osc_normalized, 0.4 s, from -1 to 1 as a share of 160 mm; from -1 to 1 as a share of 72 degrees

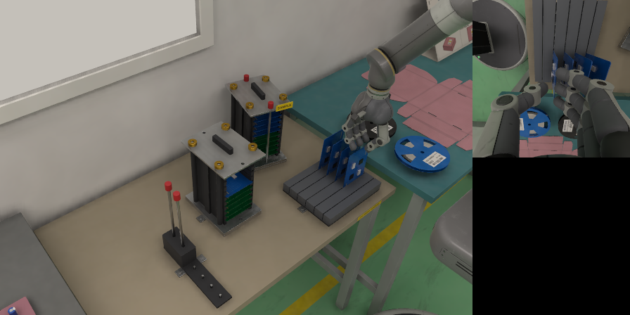R 502 -71 958, 0 0 -100, 100 0 0, 11, tips 0 -18 175, 30 16 178, 0 16 178, -30 16 178. Base. Camera -54 920 1826, 57 -49 -66, -64 -77 1

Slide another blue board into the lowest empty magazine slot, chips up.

[0.063, -0.001, -0.110, 0.003, 0.006, -0.002, 0.86, 0.000, 0.000, 0.000, 0.000, 0.000, 0.000, 0.000, 0.000, 0.000, 0.000, 0.000, 0.000, 0.000, 0.000, 0.000]
